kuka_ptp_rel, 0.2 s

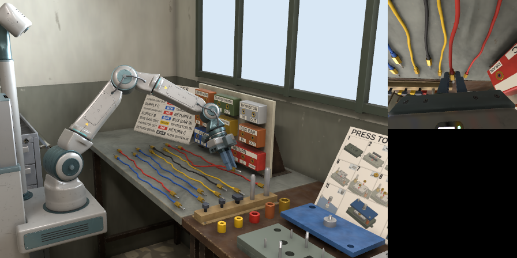R joints -12 38 -39 88 -7 43 64, 630 -245 69, 12 -51 -85, 97 24 0, 15. Torso joints 379. Base. Camera -266 -1459 611, 50 83 -25, 86 -51 0

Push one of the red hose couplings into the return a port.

PTP_REL {A1 -1.04, A2 -3.70, A3 1.73, A4 4.41, A5 -1.81, A6 -4.44, A7 -4.96}
GRIP(0.0)
